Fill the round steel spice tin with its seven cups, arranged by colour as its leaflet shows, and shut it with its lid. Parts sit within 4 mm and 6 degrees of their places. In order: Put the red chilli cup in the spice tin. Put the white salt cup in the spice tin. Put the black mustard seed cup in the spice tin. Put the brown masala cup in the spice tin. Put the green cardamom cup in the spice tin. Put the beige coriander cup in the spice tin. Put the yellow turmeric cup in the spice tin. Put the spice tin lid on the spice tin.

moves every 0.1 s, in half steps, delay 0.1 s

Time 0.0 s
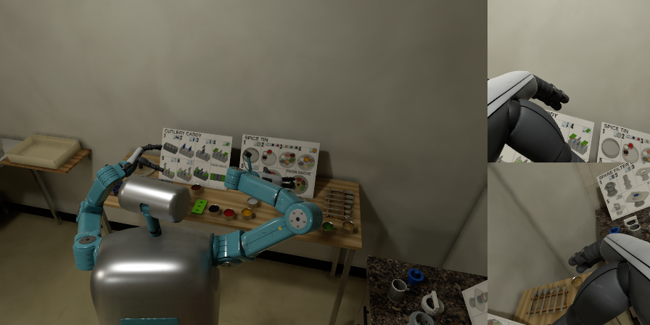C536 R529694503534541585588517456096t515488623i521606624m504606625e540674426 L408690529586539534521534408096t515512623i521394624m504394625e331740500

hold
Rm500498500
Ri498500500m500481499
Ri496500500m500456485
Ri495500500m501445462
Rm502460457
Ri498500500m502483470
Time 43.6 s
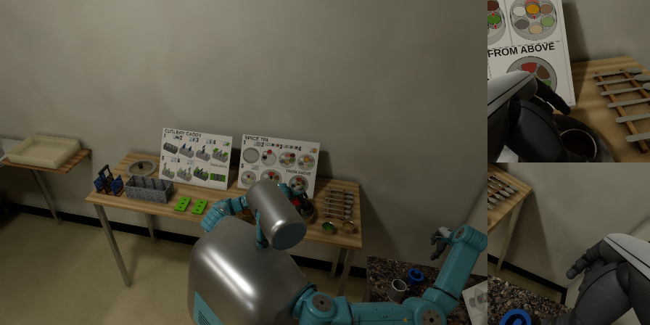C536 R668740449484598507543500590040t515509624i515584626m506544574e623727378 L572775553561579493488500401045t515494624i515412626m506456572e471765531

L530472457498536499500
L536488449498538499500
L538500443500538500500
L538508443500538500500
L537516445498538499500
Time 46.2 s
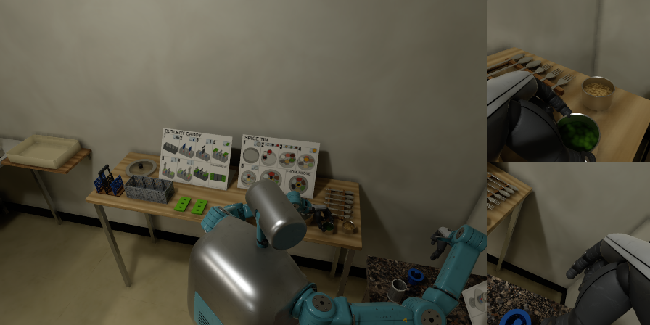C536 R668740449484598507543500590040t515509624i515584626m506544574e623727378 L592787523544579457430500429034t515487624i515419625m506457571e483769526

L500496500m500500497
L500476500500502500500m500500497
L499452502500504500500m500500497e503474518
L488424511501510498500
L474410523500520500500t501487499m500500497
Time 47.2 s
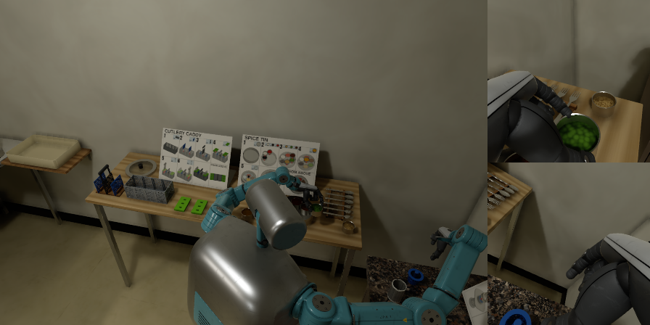C536 R668740449484598508543500590040t515509624i515584626m506544574e623727378 L576766535531579447414500449034t515487625i515420625m506456563e475756536

L458528533498514499500
L479518516500508500500
L492506507
hold
hold
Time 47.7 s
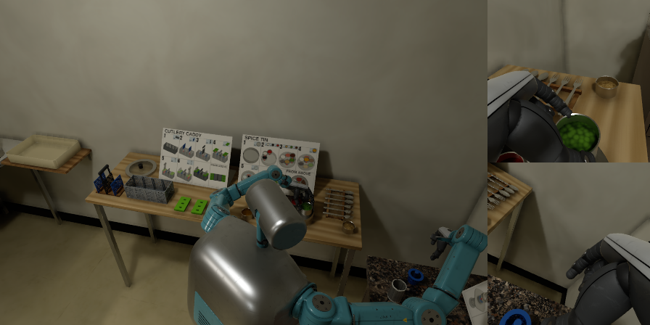C536 R668740449484598508543500590040t515509624i515584626m506544574e623727378 L568771541527579444409501458034t515487625i515420625m506455563e468756536

L500512500500498503500
L500522497
L500528497
L500526500t502487498
L500526500
L500526500
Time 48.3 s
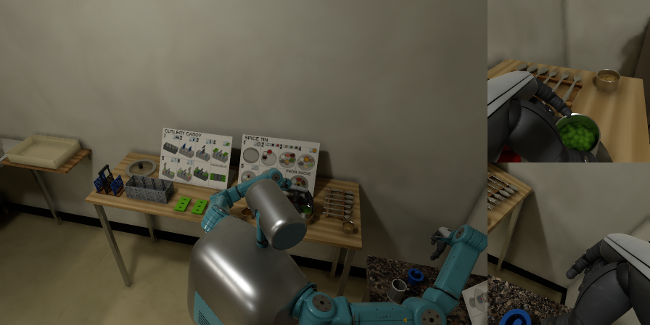C536 R668740449484598507543500590040t515509624i515584626m506544574e623727378 L568776541526579445410500457034t515487625i515420625m506455563e467758535

L500526500
L500526500
L500524500
L500522500
L500518500
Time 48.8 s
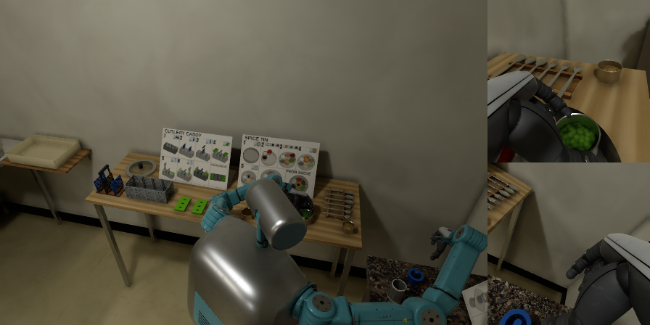C536 R668740449484598507543500590040t515509624i515584626m506544574e623727378 L568783541526579445410500457034t516486624i515420626m506455563e467760534

L500514500
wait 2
L500502500t500491499i500510499
Lt500497500i500503500
Lt500501500i500499500
Lt500501500i500499500
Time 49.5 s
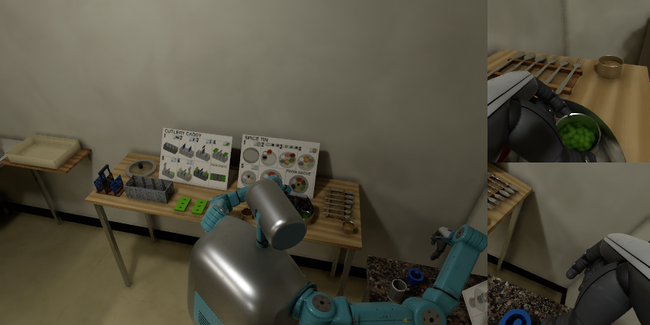C536 R668740449484598507543500590040t515509624i515584626m506544574e623727378 L568786541526579445410500457036t516488624i515418626m506455563e467761533

Lt500502500i500498500
Lt500502500i500498500
Lt500502500i500498500
Lm500501502
L500496500m500501506
L500476500
L501452498502500501500t499503500i500497500m500500506
L508428496506502502500t499505500i500495500m500500506
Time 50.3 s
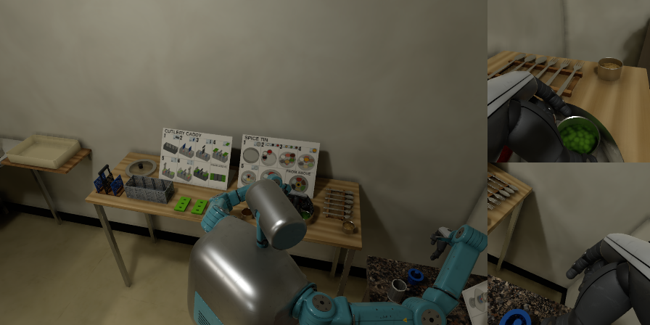C536 R668740449484598507543500590040t515509624i515584626m506544574e623727378 L568783541526579445410500457040t516491624i515416625m506457568e467761534

L522418492513504506500
L552434480524506509500
L580460467530508511500
L598482461532510511500
L607492460534510512500
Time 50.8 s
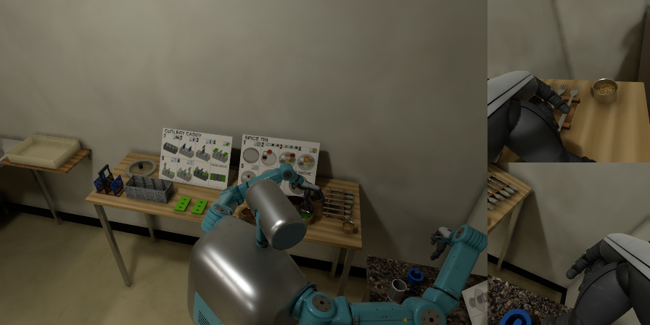C536 R668740449484598507543500590040t515509624i515584626m506544574e623727378 L581768536517590459408500462046t515495624i515411626m506457574e480752537

L607500460536508513500
L606506457535508510500
L604516458535510510500
L598524461534510509500
L579526469528508507500
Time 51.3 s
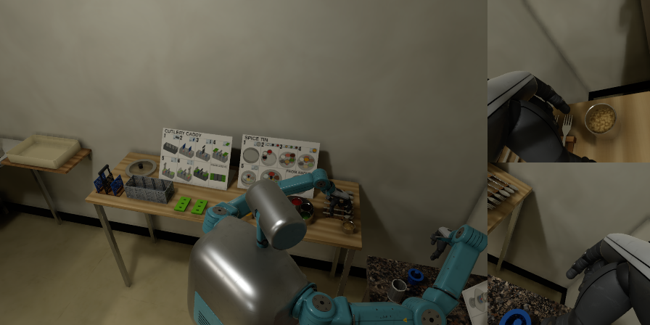C536 R668740449484598507543500590040t515509624i515584626m506544574e623727378 L608770527504599488404500471047t515495624i515411626m506457574e511743528

L555524480521504506500
L528514491512502502500
hold
L500502500
L500502500500500500500
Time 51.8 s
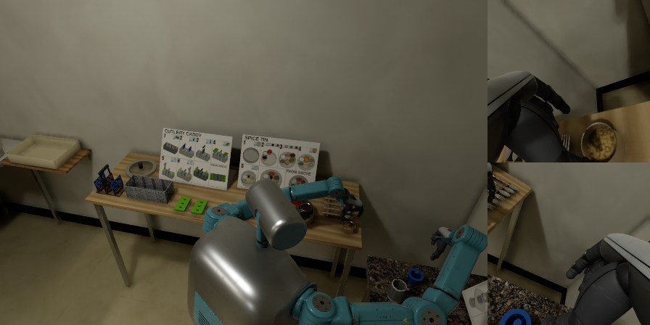C536 R668740449484598507543500590040t515509624i515584626m506544574e623727378 L618773523500600500404500474047t515495624i515411626m506457574e523739518

hold
hold
L500522497
L502542494
L503550493e498518496
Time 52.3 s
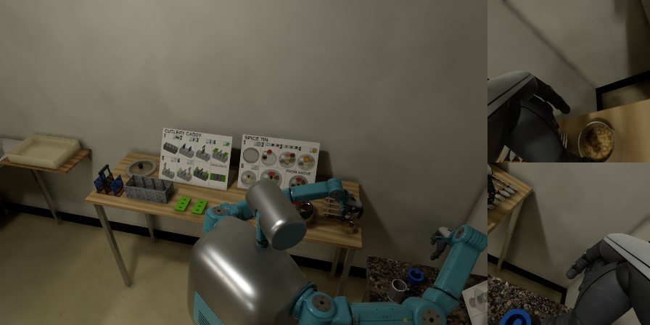C536 R668740449484598508543500590040t515509624i515584626m506544574e623727378 L618777523500600500404500474047t515495624i515411626m506457574e523740518

L502546491t500497500i500502500
L499536494t500491500i500508500
L501526496t500488500i500511500
L501514498t500499500i500501500
R500500500 Lt500497500i500503500m500500499
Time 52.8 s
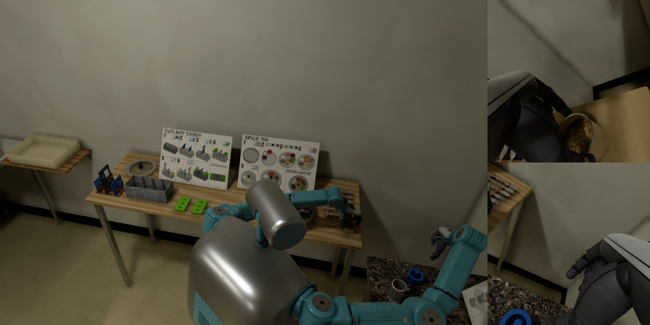C536 R668740449484598507543500590040t515509624i515584626m506544574e623727378 L619786521500600500404500474035t515487624i515419626m506457574e523745517

Lt501493499i501507499m500500497
L500500500t501488499i501512499
L500496500m500500497
L500476500t500487499i501512499m500500497
L497450500498502499500m500500497
L485424503498508499500m500500497
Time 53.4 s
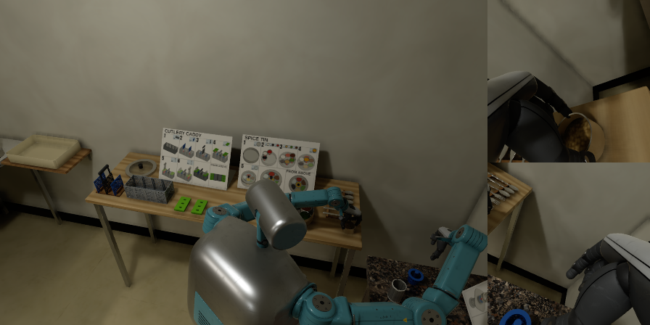C536 R668740449484598507543500590040t515509624i515584626m506544574e623727378 L619785522500600500404500474033t515486624i515420625m506457570e523744517

L468412508499516502500m500500497
L443420513499522502500
L419442517500524500500m500500497
L400470522500524500500e416508563
L392492523499522502500
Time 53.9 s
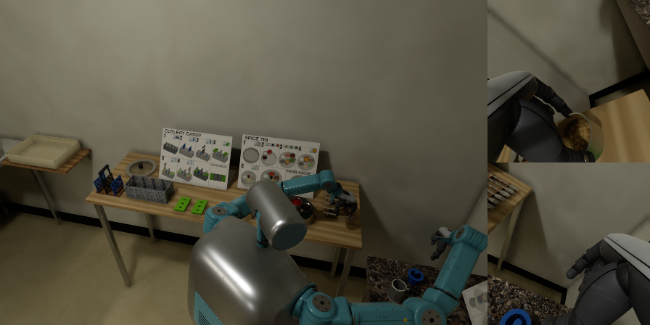C536 R668740449484598508543500590040t515509624i515584626m506544574e623727378 L607765524501600500401501488033t515486625i516420625m506456565e514739527

L390502522499522502500m500499499
L390502522499522502500
L390504522499522502500
L390510522499522502500
L393520521497522503500
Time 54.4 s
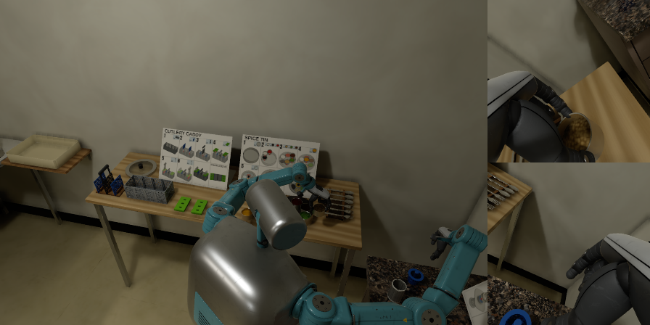C536 R668740449484598508543500590040t515509624i515584626m506544574e623727378 L578764529501600500400501508033t515486625i516420625m506456563e488744539

L398526521497522503500
L419526517499518502500
L444522512499512502500
L471514505
hold
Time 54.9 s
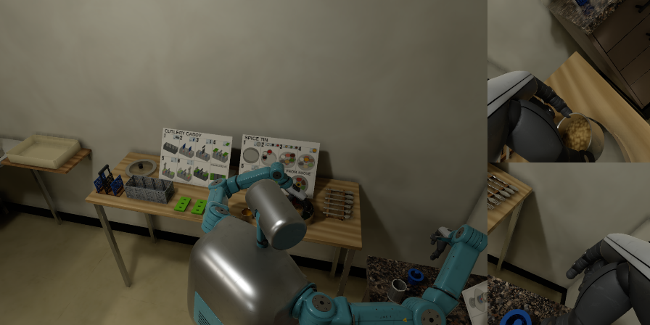C536 R668740449484598508543500590040t515509624i515584626m506544574e623727378 L555770534500600499403501524033t515486625i516420625m506456563e465745541

L499500502
hold
hold
hold
L499512502503502500500t502488499
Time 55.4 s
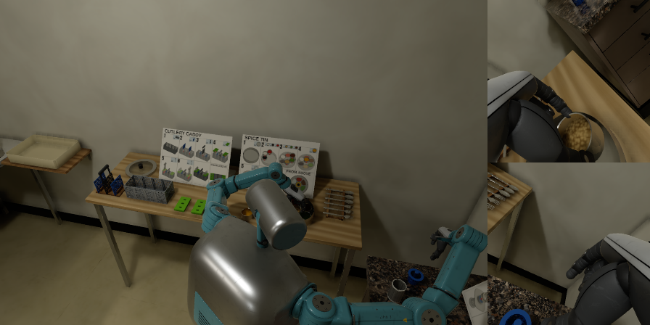C536 R668740449484598507543500590040t515509624i515584626m506544574e623727378 L554771534500600499403500525033t515486625i516420625m506456563e464745540

L499522502
L497528500
L500528500
L500526500
L500526500
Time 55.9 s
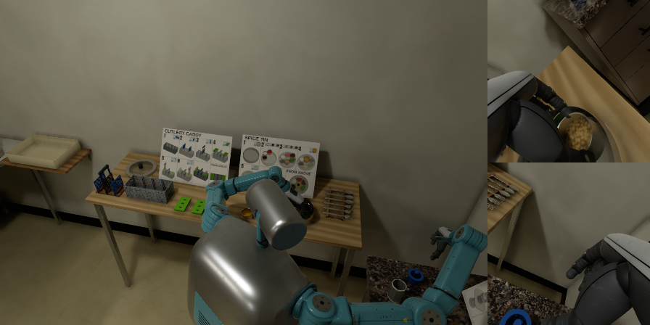C536 R668740449484598507543500590040t515509624i515584626m506544574e623727378 L554777534500600500403500526033t516486625i516420625m506456563e463747540

L500526500
L500526500
L500524500
L500520500
L500516500
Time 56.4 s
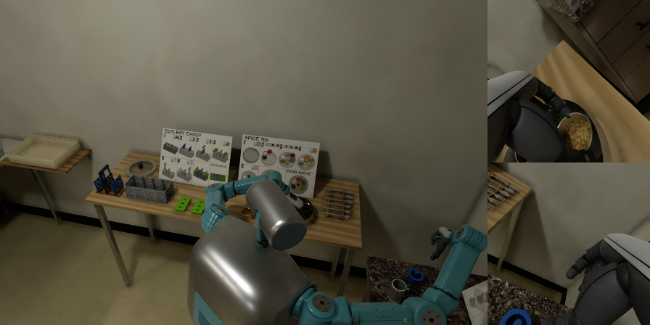C536 R668740449484598507543500590040t515509624i515584626m506544574e623727378 L554783534500600500403500526033t516486625i516420625m506456563e462750539

L500512500
L500508500e497496500
hold
hold
hold
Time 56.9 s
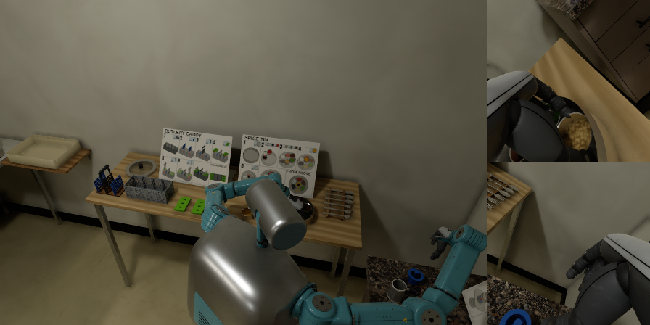C536 R668740449484598508543500590040t515509624i515584626m506544574e623727378 L554786534500600500403500526033t516486625i516420625m506456563e461750538

Lt500491499i500509499
Lt500497500i500503500
Lt500501500i500499500
Lt500501500i500499500
Lt500502500i500498500
Lt500502500i500498500
Lt500503500i500497500
Lt500503500i500499500m500500502
L500496500m500501506
L500480500m500500506
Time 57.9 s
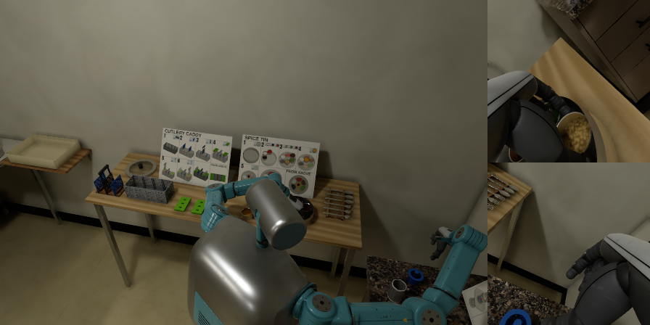C536 R668740449484598507543500590040t515509624i515584626m506544574e623727378 L554786534500600500403500526040t516490625i515416625m506456564e461750538

L501458498t499503500i500497500m500500506
L503436497497500500500t499505500i500495500m500500505
L503420493493502502500
L506410487488506506500m500500502
L510408478481508508500m500500501
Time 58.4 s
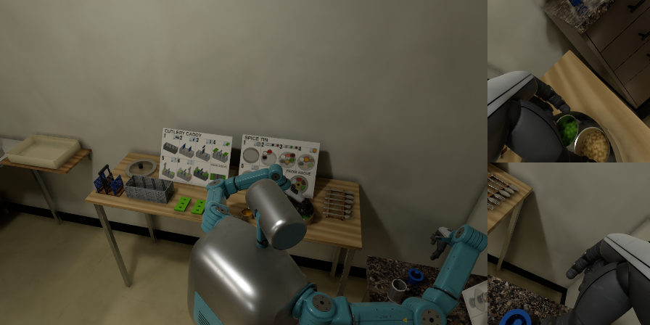C536 R668740449484598507543500590040t515509624i515584626m506544574e623727378 L554771533499600497404500527047t515495625i515411625m506456573e464746540

L517420463477508510500m500500501
L522444451477508510500
L524498448477508510500
L522546451478508508500
L516558464484508507500
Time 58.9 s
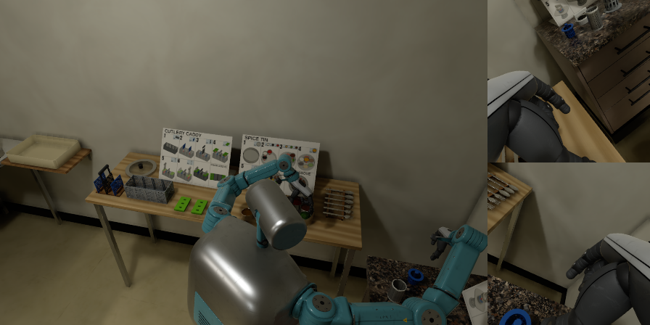C536 R668740449484598507543500590040t515509624i515584626m506544574e623727378 L559759521490597477406498534047t515496625i515411625m506456574e477742541

L509546479489506504500
L503526490493502502500
L501510496
hold
hold
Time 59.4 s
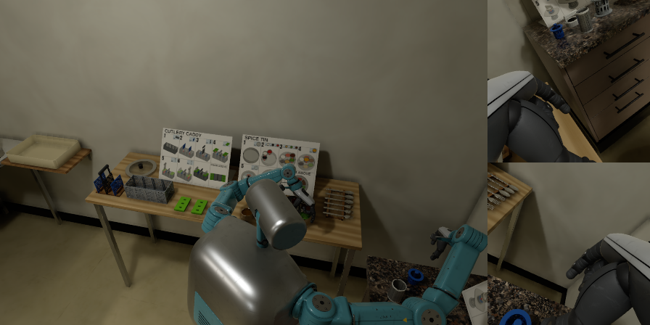C536 R668740449484598507543500590040t515509624i515584626m506544574e623727378 L561767517486594470407498537047t515496625i515411625m506456574e480748539

B500501501
B500507504
B500519511
B500532519
B499544527
B498552532
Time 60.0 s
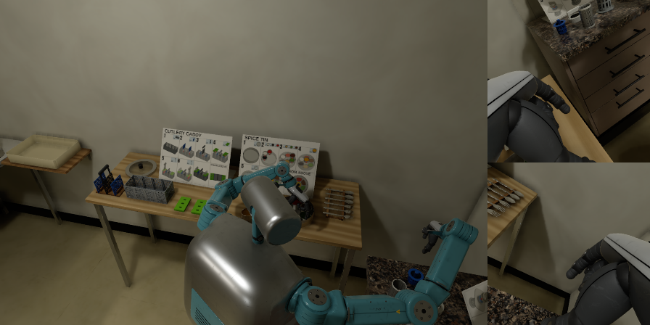C536 R662741460484598507540500592040t515509624i515584626m506544574e619727388 L552767524487595470406498534047t515496625i515411625m506456574e470748544

B498558535
B499560536
B499559536
B498555534
B498549530
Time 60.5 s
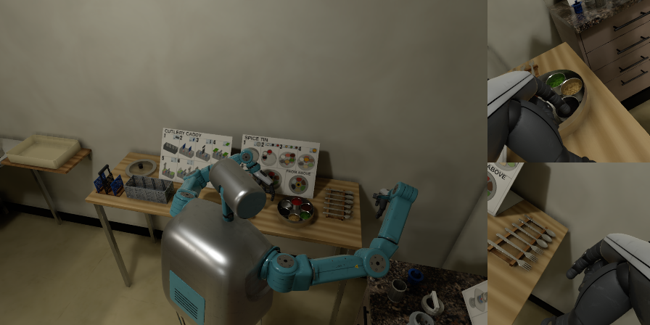C536 R631740506483598505527500596040t515509624i515584626m506544574e598727429 L513767555491594468402498521047t515496625i515411625m506456574e430748563

B499540524
B500528517
B500515509
hold
hold
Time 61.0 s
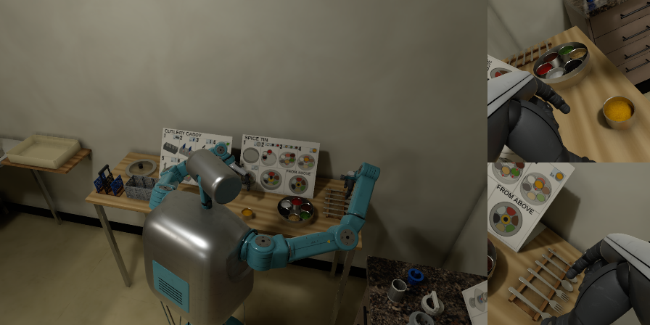C536 R608740531483599503519500598040t515509624i515584626m506544574e583727452 L488767570494594468401498513047t515496625i515411625m506456574e404748571

hold
hold
hold
hold
hold
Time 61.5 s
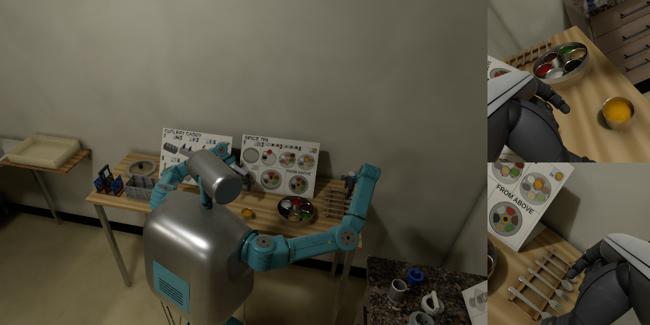C536 R609740531483598503520500598040t515509624i515584626m506544574e583727451 L488767570494595468401498513047t515496625i515411625m506456574e404748571

L506504492494502501500
L514510480486504501500
L524516468479508504500
L530520460473510504500
L534522458471510505500
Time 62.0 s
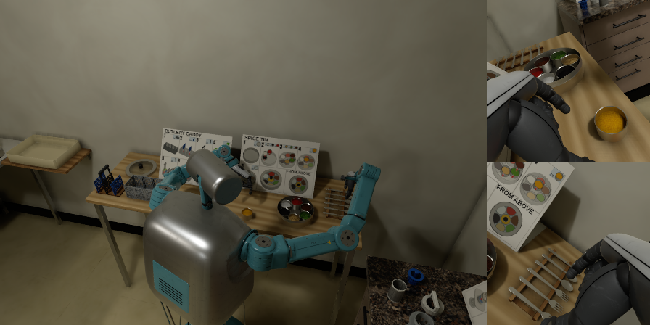C536 R609740531483598503520500598040t515509624i515584626m506544574e583727451 L492769565491590458402498517047t515496625i515411625m506456574e408750571

L531522458471510505500
L525516466476508504500
L517510475483506502500
L510506488
hold
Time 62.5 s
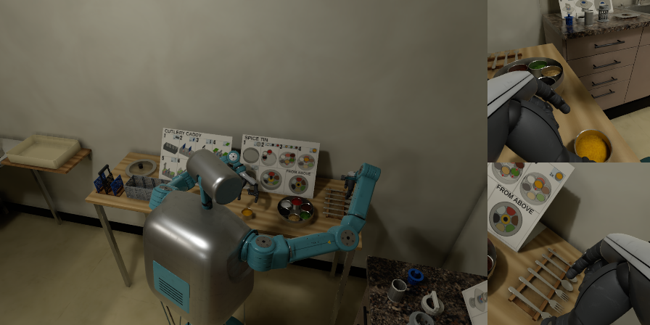C536 R609740531483598503520500598040t515509624i515584626m506544574e583727451 L498773555484579440403500525047t515496625i515411625m506456574e418755568

hold
hold
L497520487
L496540476
L495548471
L496548473t500499500i500503500
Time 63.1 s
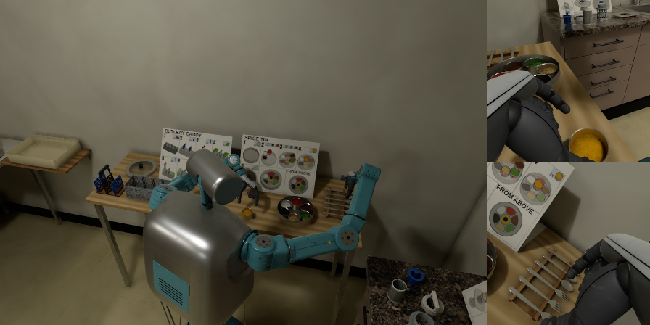C536 R609740531483598503519500598040t515509624i515584626m506544574e583727451 L498777552485579440403500525047t515496625i515411625m506456574e417758567

L497540482t500494500i500508500
L498528493t500490500i500512500
L500514497t500490500i500506500
Lt500492500i500501500
Lt500500499i500504500
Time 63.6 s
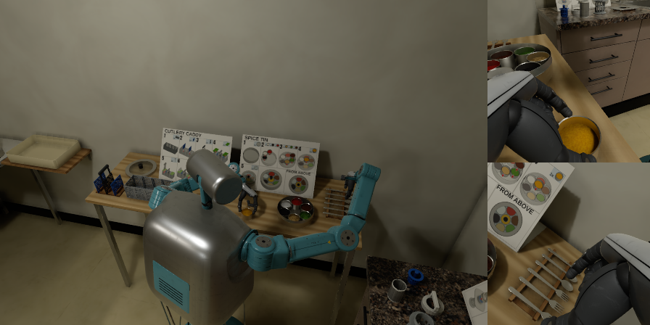C536 R609740531483598503519500598040t515509624i515584626m506544574e583727451 L497786549485579440403500525036t515489625i515420625m506456574e415762565

Lt500497499i501510499m500500497
L500496500t500493499i501514498
L500478500500498500500t501490500i501510499m500500497
L503452503500496500500t501486499i501512499m500500497
L512430502500484500500m500500497
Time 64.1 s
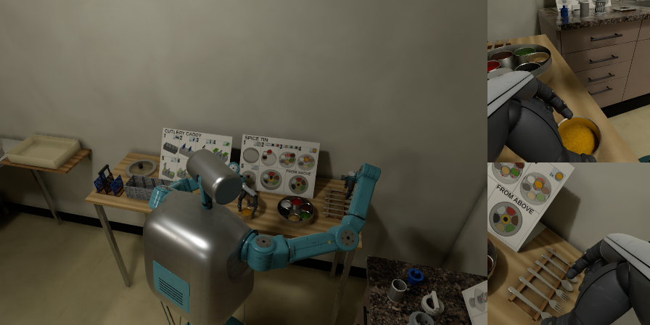C536 R609740531483598503520500598040t515509624i515584626m506544574e583727451 L497784548485579440403500524036t515490624i515423625m506456571e415762565

L522420502500472500500m500500497e491470518
L534426502500464500500m500500497
L546442504498462499500
L563464502498462499500i501513498m500500497
L576482502500462500500
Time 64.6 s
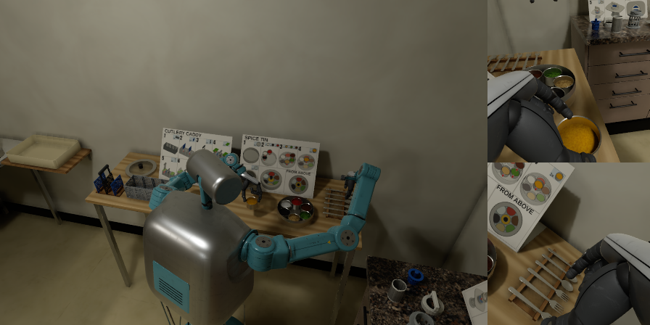C536 R609740531483598503519500598040t515509624i515584626m506544574e583727451 L505767549500579438400500500035t515489624i515422626m506456566e415755569

L583494503500462500500
L587500504500462500500m500499498
L588502502500462500500
L588504502501460498500
L587508501501460498500
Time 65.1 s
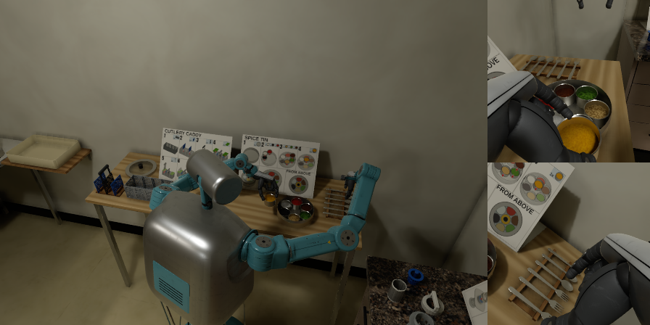C536 R609740531483598503520500598040t515509624i515584626m506544574e583727451 L528764550520579442406499466035t515489624i515422625m506455563e427753568

L586512502501462498500
L584520501501462498500
L580528500502462501500
L564526500502470501500
L546520501501478498500
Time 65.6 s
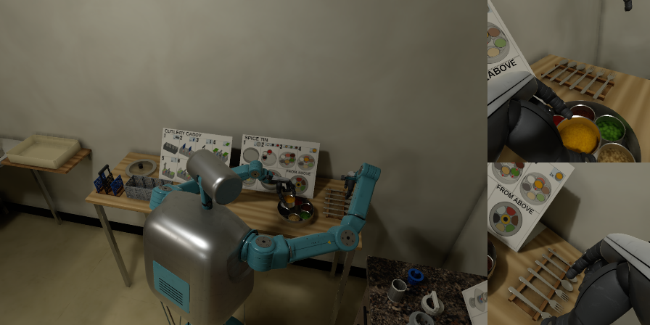C536 R609740531483598503520500598040t515509624i515584626m506544574e583727451 L551768551539579452423499436035t515489624i515422625m506455563e443754561

L523512500501488498500
hold
hold
hold
hold
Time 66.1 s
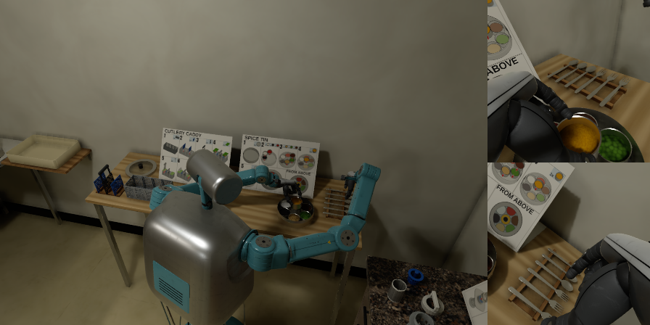C536 R609740531483598503519500598040t515509624i515584626m506544574e583727451 L557770551544579457430500429035t515489624i515422625m506455563e448755558

L502512501
L502524501502498501500
L502530501
L500528500500500500500
L500528500
